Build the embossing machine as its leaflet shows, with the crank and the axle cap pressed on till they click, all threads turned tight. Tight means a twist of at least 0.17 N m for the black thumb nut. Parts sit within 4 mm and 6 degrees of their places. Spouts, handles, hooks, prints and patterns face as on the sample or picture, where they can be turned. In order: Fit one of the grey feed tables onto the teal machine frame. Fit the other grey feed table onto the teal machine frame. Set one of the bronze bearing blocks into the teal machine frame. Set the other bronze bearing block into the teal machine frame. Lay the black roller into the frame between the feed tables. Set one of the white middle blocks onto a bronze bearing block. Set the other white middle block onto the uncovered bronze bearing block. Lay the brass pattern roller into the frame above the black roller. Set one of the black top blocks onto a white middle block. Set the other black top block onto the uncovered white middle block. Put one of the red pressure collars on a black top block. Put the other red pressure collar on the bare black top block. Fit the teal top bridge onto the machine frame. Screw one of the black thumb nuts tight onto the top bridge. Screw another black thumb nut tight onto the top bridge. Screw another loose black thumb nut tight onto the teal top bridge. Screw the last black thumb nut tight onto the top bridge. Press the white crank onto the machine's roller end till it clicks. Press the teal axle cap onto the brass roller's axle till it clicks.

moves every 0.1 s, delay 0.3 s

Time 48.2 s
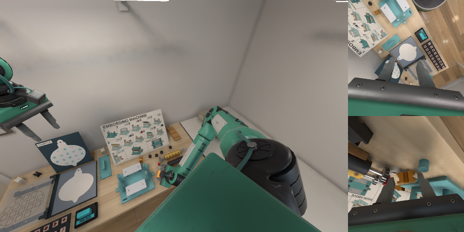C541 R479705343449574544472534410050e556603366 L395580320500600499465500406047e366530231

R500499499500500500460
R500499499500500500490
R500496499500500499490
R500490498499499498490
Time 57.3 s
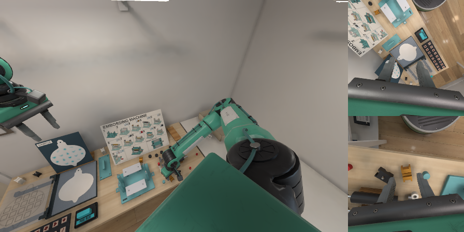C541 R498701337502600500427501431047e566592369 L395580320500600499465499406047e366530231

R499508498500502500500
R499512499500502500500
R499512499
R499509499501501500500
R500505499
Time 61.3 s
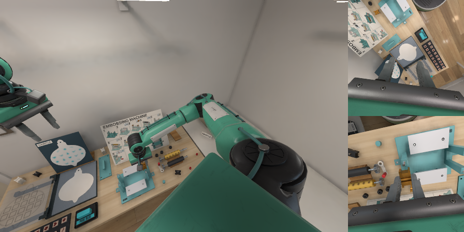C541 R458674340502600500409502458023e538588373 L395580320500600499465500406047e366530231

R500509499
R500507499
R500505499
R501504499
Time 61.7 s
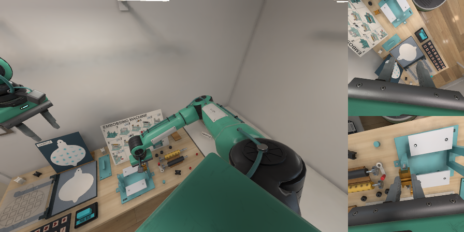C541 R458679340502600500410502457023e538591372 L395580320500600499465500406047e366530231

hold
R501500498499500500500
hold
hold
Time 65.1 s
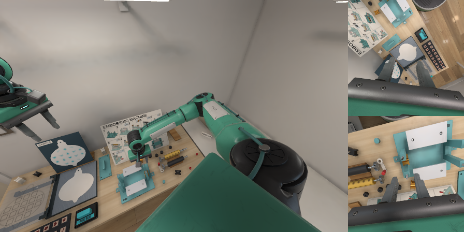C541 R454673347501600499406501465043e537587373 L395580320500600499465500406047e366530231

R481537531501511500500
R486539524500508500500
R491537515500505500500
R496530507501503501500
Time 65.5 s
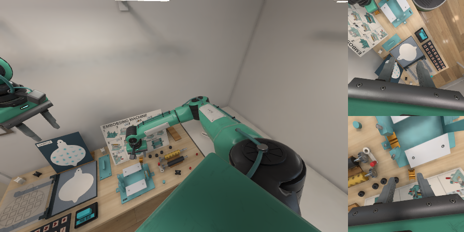C541 R445685363502600499402502482048e529593370 L395580320500600499465499406047e366530231

R498522502
R500513500
R500505499
hold
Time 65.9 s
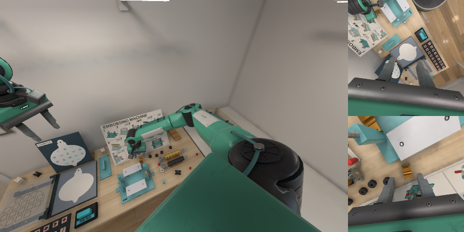C541 R443699367501600499401501487048e525600366 L395580319500600499465500406047e366530231

hold
hold
R501504500500499500489
R500509502500497500500
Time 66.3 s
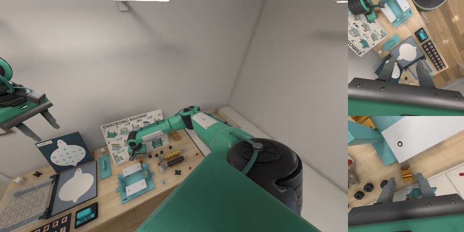C541 R443701367501600500401501487048e524601366 L395580320500600499465500406047e366530231

R500512502500496500500
R499512501500497500500e490505495
R500510500
R500506500
hold
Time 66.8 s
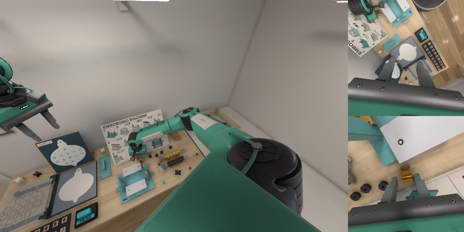C541 R442706368501600499402501483037e522603364 L395580320500600499465500406047e366530231

hold
R501499499500500500463
hold
hold
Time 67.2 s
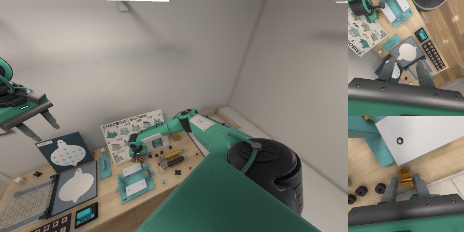C541 R442707368501600499402501482037e522604364 L395580319500600499465500406047e366530231

hold
R500498499
R500493499
R500487499
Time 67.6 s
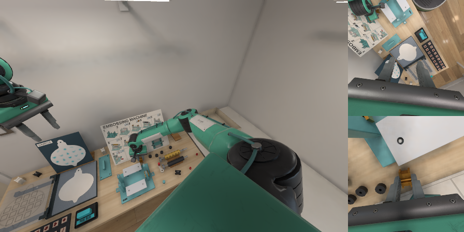C541 R442708369501600499402501482023e522604364 L395580320500600499465500406047e366530231

R500476498
R500465497500499500500
R499455493e505478511
R497452488500498500500e503476511
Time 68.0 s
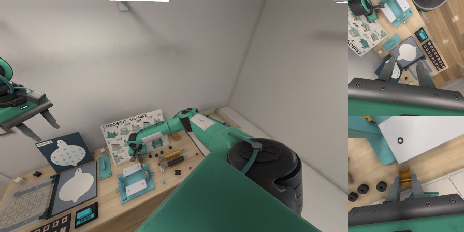C541 R442701368501600500402501482023e523602365 L395580319500600499465500406047e367530231

R493452481500497500500
R491456475500496500500
R488464467500495500500
R485471460500493500500
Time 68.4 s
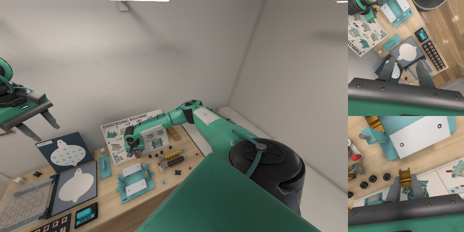C541 R440684364501600500402501480023e526592370 L395580319500600499465499406047e366530231

R483481455500492499500e474496495
R481487454500493499500e470498493
R481492453500493500500e470501491
R482494454500493500500
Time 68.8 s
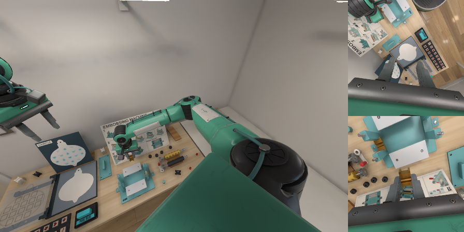C541 R433671346501600500405501469023e520589370 L395580320500600499465499406047e366530231

R485496460500493500500
R488500467499494500500
R492505478
R496509488500498501500
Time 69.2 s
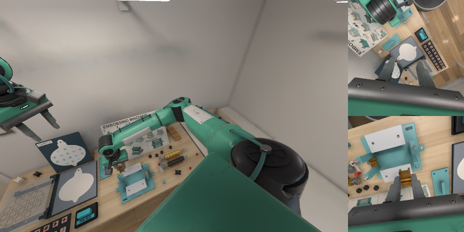C541 R426669328502600500408502460023e508590366 L395580320500600499465500406047e367530231

R499509494
R500505498
R501502500
hold
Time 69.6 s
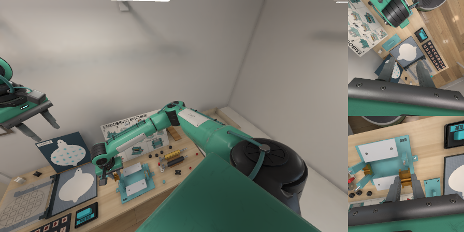C541 R424673324501600500410501457023e504593363 L395580320500600499465500406047e367530231

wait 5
R502498500
hold
hold
hold
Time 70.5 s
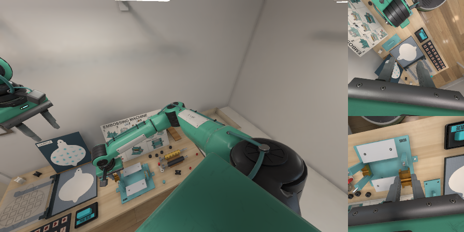C541 R424673324501600500410501457023e504593363 L395580320500600499465500406047e367530231

R501504499
R501509498
R501512498
R501512498e496503497
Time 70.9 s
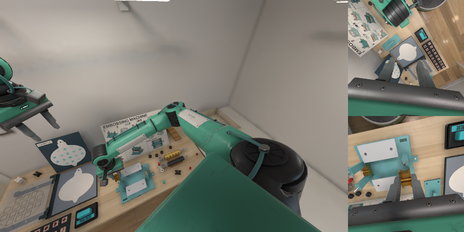C541 R424674324501600500410501457023e505593363 L395580320500600499465500406047e367530231

R501509499e496502497
R501506500
R501505499
R501504499
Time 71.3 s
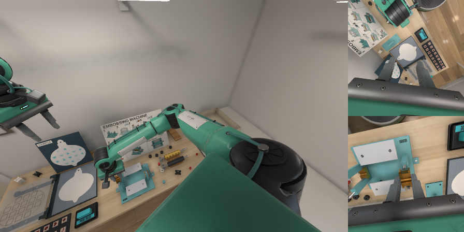C541 R424679324501600500410501457023e504595361 L395580320500600499465500406047e367530231

hold
hold
hold
R501505499
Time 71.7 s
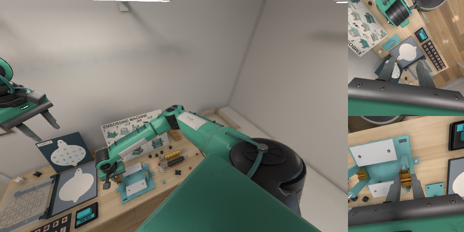C541 R424681324501600500409501458023e504597361 L395580320500600499465500406047e367530231

R501513499
R501524499
R501531499
R501530499
R501524499e494511492
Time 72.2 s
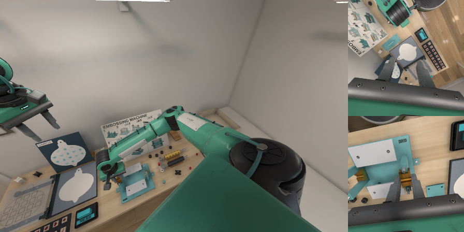C541 R424687324501600500410501457023e504600359 L395580320500600499465500406047e366530231

R501516499
R501508499
hold
hold
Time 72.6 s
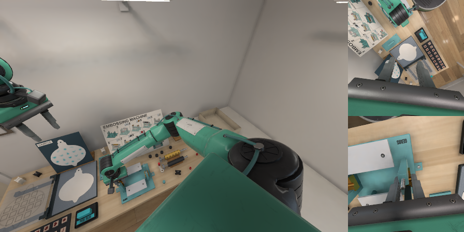C541 R424697324501600500410501457023e502604356 L395580320500600499465500406047e367530231

hold
R501499499500500499512
hold
hold
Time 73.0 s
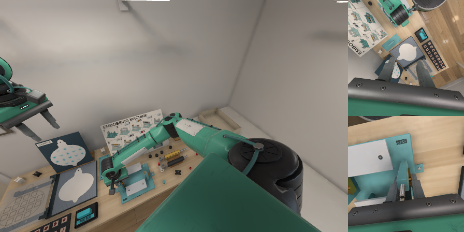C541 R424698324501600500410501457025e502605356 L395580320500600499465500406047e367530231

hold
R501496500
R501491500500499501500
R501480499500497501500
R501469499500495500500
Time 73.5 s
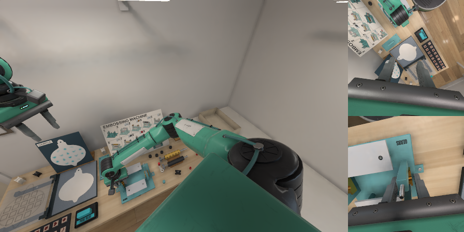C541 R424698324502600500410502457035e502605356 L395580320500600499465500406047e367530231

R501458499500494500500
R501451500500493500500e500472513
R502449500500493500500
R501450499501492499500
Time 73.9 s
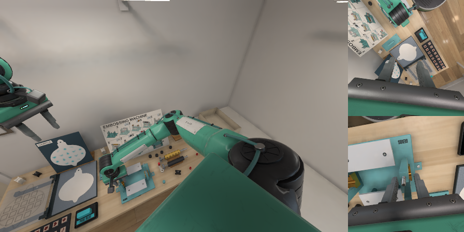C541 R424686324501600500412501452035e504599360 L395580320500600499465500406047e367530231

R502457499500493499500
R504465500500494500500
R510476504500492500500
R519485508500490500500
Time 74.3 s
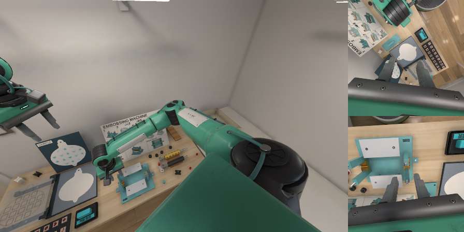C541 R424668324501600500417501444035e504588364 L395580320500600499465500406047e366530231

R529495513500487500500e525491512
R537504518500484500500e534493513
R543510521500482500500e540496512
R546514521500482500500e544497511
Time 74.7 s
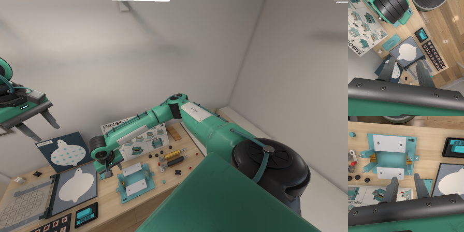C541 R430659326501600500425501434035e512583369 L395580320500600499465500406047e367530231

R547516521500481499522
R545515521500481499500
R545515521500482500500
R545515521500482500500
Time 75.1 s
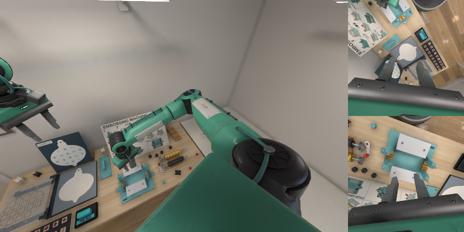C541 R450664336501600500448501414043e530581374 L395580320500600499465500406047e366530231

R545516521500482500500e541495500
R544515521500482499500e538493499
R544515522500481499500e538494497
R544515521500481500500e538494495
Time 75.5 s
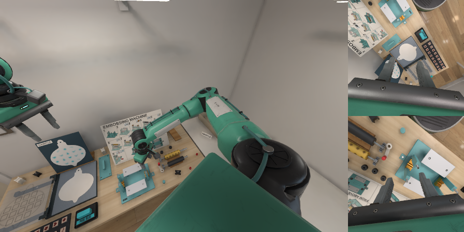C541 R469671346501600500473500404057e549580375 L395580320500600499465500406047e366530231

R545515520500482500500e538492494
R544515521500482500500
R542517520500481500500
R539518518501481499500
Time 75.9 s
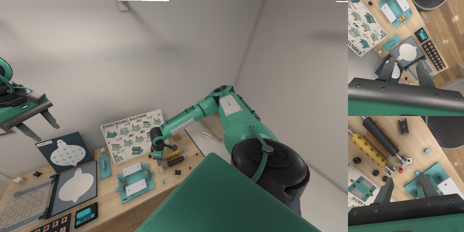C541 R485677354501600500497500400057e566577373 L395580320500600499465500406047e366530231

R533520516501482499500
R524521511500484500500
R514520506500487500500
R506518502500490500500
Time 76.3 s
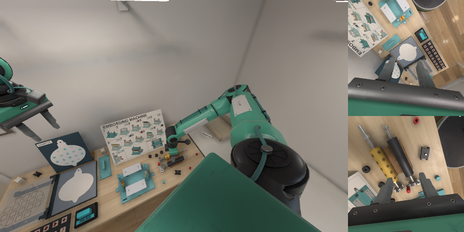C541 R504686364502600500527499404057e578575369 L395580320500600499465499406047e366530231

R501513499501493500500
R500508499501495500500
R500503498
hold
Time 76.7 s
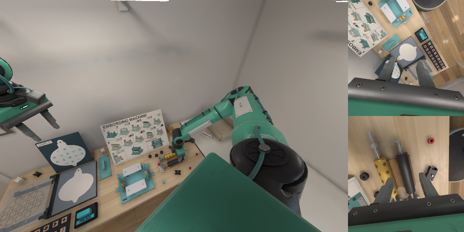C541 R508694366502600500542499409057e577578369 L395580320500600499465499406047e366530231

hold
hold
hold
hold
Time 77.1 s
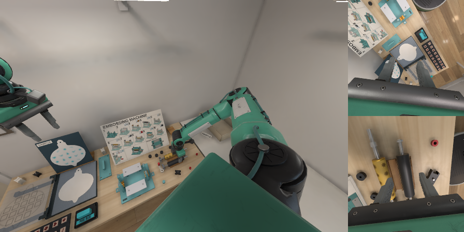C541 R508695366502600500544499410057e577578369 L395580320500600499465499406047e366530231

R499499498
Re494497503
R499499498
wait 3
R501504499500501500486
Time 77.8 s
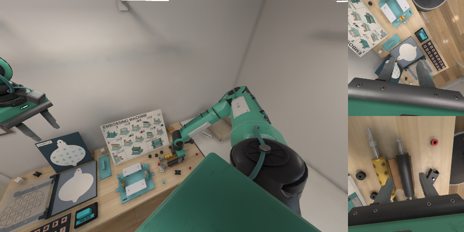C541 R508695365501600500544500410057e576577370 L395580320500600499465499406047e366530231

R502509500
R501513501500502500500
R500515501
R500515499
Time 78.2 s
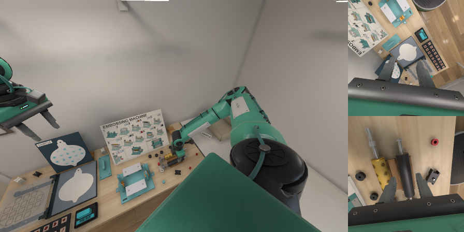C541 R508697366502600500543499410043e575578370 L395580320500600499465499406047e366530231

R501513499
R500509499
R500506499
hold
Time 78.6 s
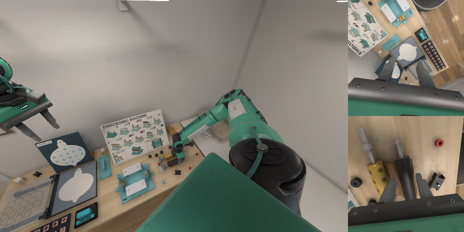C541 R509704366502600500542499409043e573582370 L395580320500600499465499406047e366530231

hold
R500499498501500500460
R500499498501500500460
R500499498500500500467
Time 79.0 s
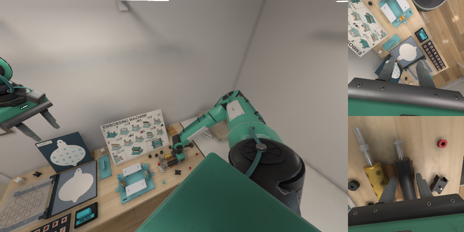C541 R509706366502600500542499409042e572583370 L395580320500600499465499406047e366530231

hold
R500498499
R500493499
R500484498
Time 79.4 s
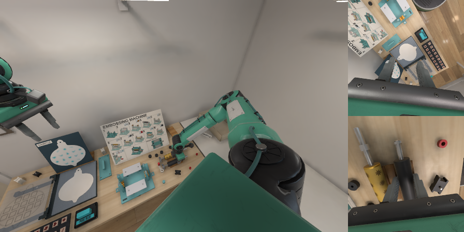C541 R509706366502600501542500409031e572583370 L395580320500600499465499406047e366530231

R497470497
R494457496
R489449493
R482448489e503482502
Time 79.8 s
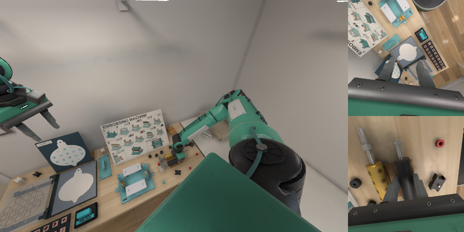C541 R508697366502600500542500409031e574580369 L395580320500600499465499406047e366530231

R474452485e492486505
R468456483e483491507
R463463480e473495509
R459468477e465495511
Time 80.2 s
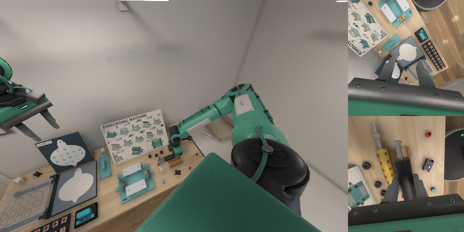C541 R499677361502600500542500409031e577573370 L395580320500600499465499406047e366530231

R456473475500499500500
R453476475
R453481475
R452485474
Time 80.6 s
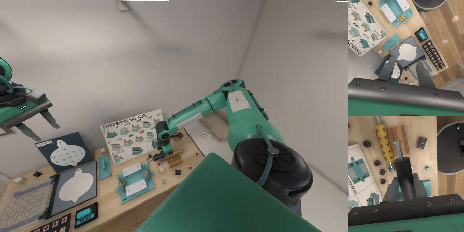C541 R481664352502600500542499409031e564570374 L395580320500600499465499406047e366530231

R451491473e445504502
R451497473e442505498
R455507476e446511494
R462517479e455515492
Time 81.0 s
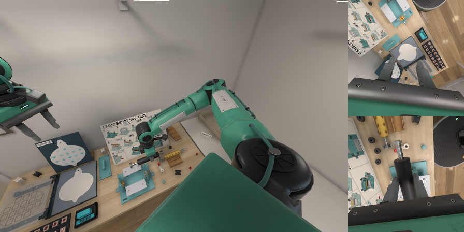C541 R463660343502600500542499409031e542572376 L395580320500600499465499406047e366530231

R472528484
R481534489
R491533494
R497527497
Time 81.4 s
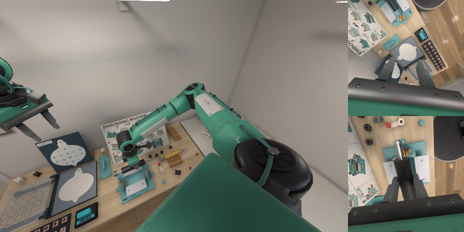C541 R446669334502600500542499409031e523578373 L395580320500600499465500406047e367530231

R501517499
R501509499
hold
hold
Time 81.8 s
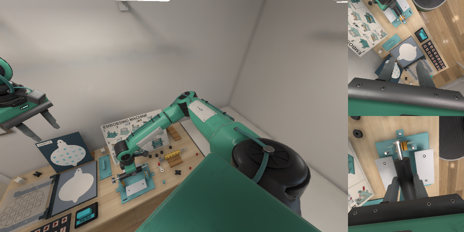C541 R444680333502600500542500409031e519585370 L395580319500600499465500406047e366530231

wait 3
R501499500
R502499500
hold
hold
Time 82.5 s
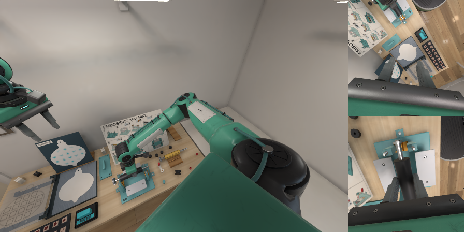C541 R444680333502600500542500409031e519586370 L395580320500600499465500406047e366530231

hold
R500502499
R500507499
R500512499
R500514499e496506497
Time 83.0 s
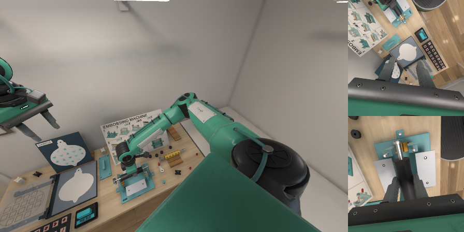C541 R444681333502600500542500409031e519586370 L395580320500600499465500406047e366530231

R501515499500500501500e496507497
R501514499
R501514499
R500513499
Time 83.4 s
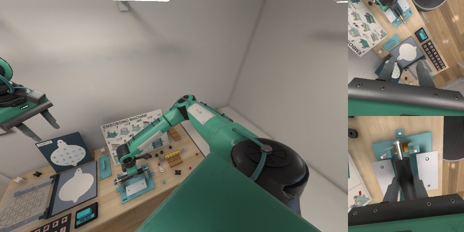C541 R444686333502600500543500409031e518589369 L395580320500600499465500406047e366530231

R501511499
R500507499
R500504499
R500504499
